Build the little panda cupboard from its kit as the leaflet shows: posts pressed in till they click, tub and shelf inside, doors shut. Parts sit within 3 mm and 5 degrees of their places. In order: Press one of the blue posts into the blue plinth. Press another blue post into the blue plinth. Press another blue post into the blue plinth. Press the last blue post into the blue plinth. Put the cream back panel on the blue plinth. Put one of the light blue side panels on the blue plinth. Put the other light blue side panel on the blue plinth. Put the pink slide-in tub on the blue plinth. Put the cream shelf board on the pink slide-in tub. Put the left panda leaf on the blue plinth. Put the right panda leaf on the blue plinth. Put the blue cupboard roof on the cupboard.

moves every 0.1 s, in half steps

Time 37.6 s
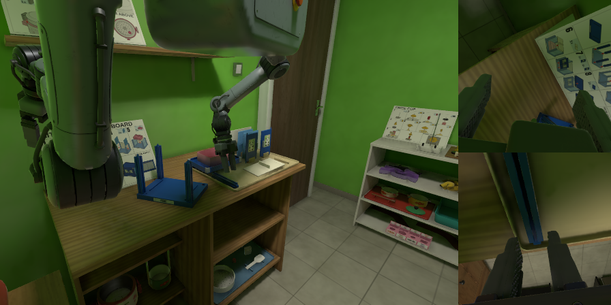C520 R502608492519596479574500568031e545494499 L371545409463586535500463593094e445537329

R496502502
R482512518
R467526531
R469540527
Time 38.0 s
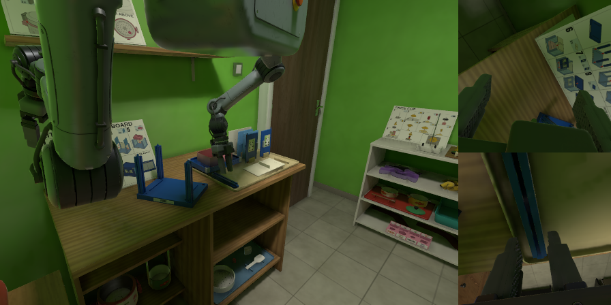C520 R498612496519596479574500568031e540497498 L371545409463586535500463593094e445537329

R484550514
R496552504
R500548502
R500528502
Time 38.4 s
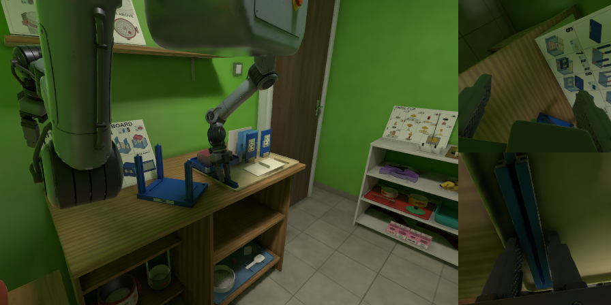C520 R497623497519596479574500568031e533504494 L371545408463586534500463593094e445537329

hold
hold
R500500500502500500470
hold
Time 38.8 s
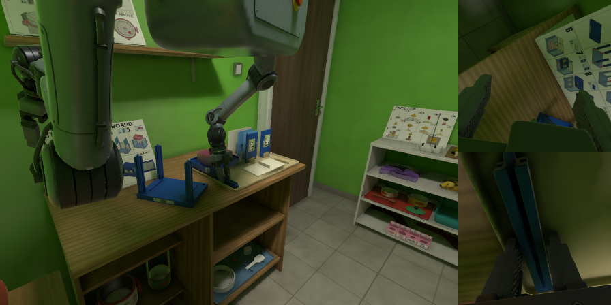C520 R497623497519596480574500568031e533504494 L371545408463586535500463593094e445537329

hold
hold
hold
hold
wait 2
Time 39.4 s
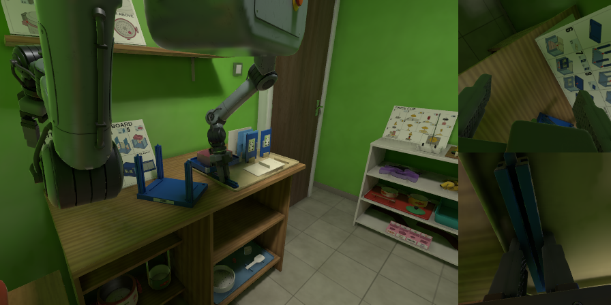C520 R497623497519596480574499568021e533504494 L371545408463586535500463593094e445537329

R500470500
R498442500502500504500
R494440504518492518500
R486452502531484533500
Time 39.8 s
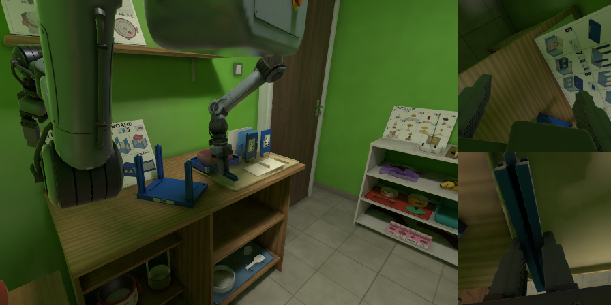C520 R496614498513598487572500570021e541497498 L371545409463586535500463593094e445537329

R478460494537480541500
R470462491537480545500
R468466487535480547500
R470470485533480547500
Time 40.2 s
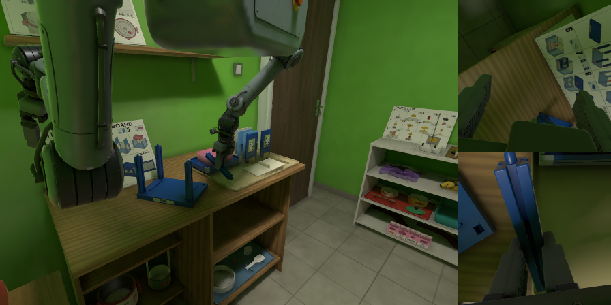C520 R489604495477596517559500581021e557484499 L371545409463586535500463593094e446537329

R468470483531480549500e546490481
R468470485529480551500e543512473
R470472483529480551500
R466470481529480553500
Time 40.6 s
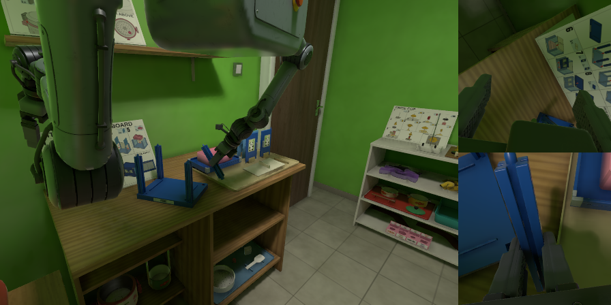C520 R482598491441575529545502589021e565485494 L371545409463586535500463593094e445537329

R464470477527480555500
R464472473525480556500
R463480469523480556500
R463490465521482554500
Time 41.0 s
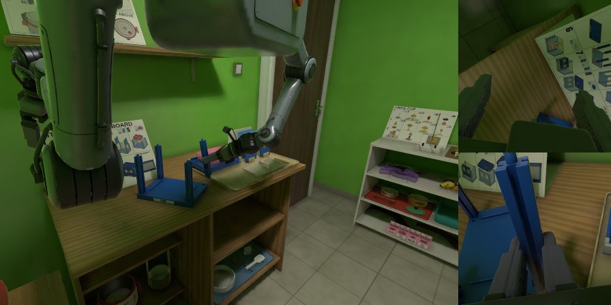C520 R473592485412538528531501595021e567498485 L371545409463586535500463593094e445537329

R475508472513488536500
R490528486
R498524500
R500510502
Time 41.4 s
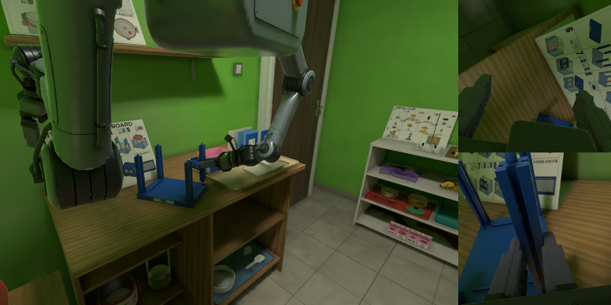C520 R471596482407527526527500596021e565509477 L371545408463586535500463593094e445537329

hold
R502502500
hold
hold
R500506498
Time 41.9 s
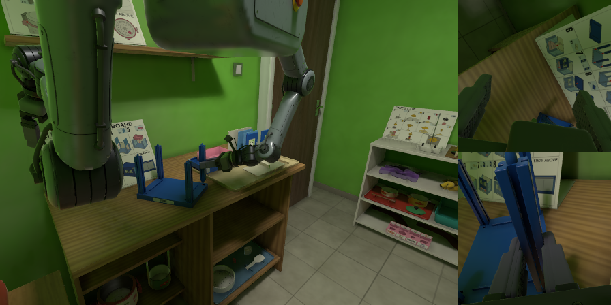C520 R471596482407528526527500596021e564509477 L371545408463586535500463593094e445537329

R502514498502500502500
R502524500
R500528500
R500530500
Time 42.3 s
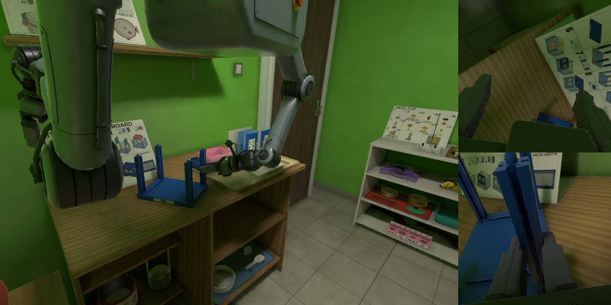C520 R472602482407526526527500596022e563513473 L371545408463586535500463593094e445537329

R500528500
R500526500
hold
R502522498
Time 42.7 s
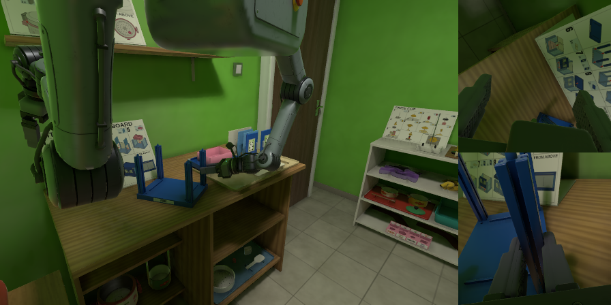C520 R471602482406523526527500596022e562516471 L371545409463586535500463593094e445537329

hold
R502520498498500492510
R500512498498500496509
R500504500500500500500
R500502500
hold
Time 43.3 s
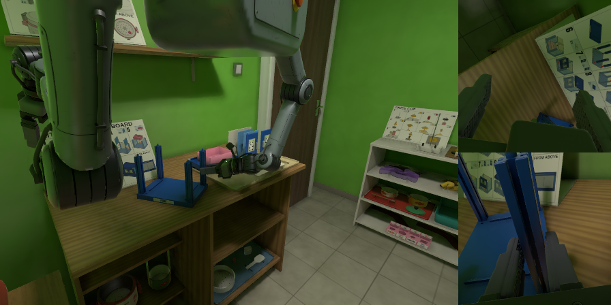C520 R471603482406523526526500596031e562516471 L371545408463586535500463593094e445537329

hold
hold
hold
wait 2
R532482491
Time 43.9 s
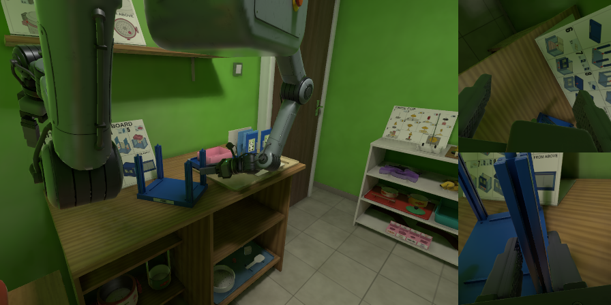C520 R471602482406523526526500596030e562516471 L371545408463586535500463593094e445537329

R564462485498500496500
R574450493494500480500
R564440505491500464500
R564436511487498452500
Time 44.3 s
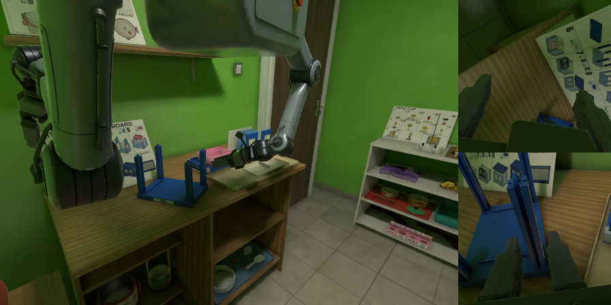C520 R484594481409534525527500596030e571497483 L372545408463586534500463593094e445537329

R574442513485498446500
R580448515483500442500
R582452516483500442500
R584454520483498442500
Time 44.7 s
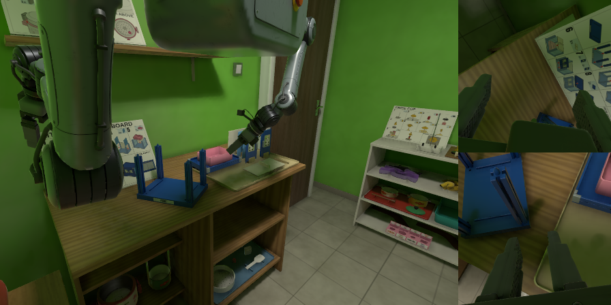C520 R503579484436575517527500596030e567460500 L371545409463586535500463593094e445537329

R588454522483498442500
R592454524483500442500
R598454526483500442500
R603460530485500446500
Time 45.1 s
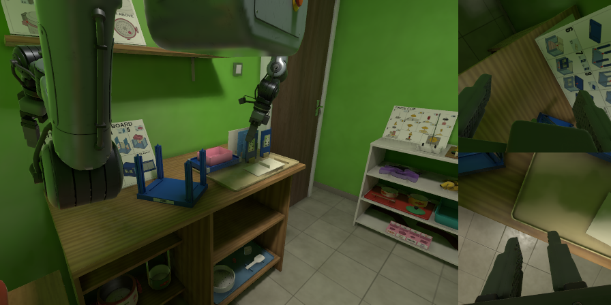C520 R524569489476597506526500597030e553428502 L371545409463586535500463593094e445537329

R607472534487502452500
R580484525491502468500
R534494513
hold
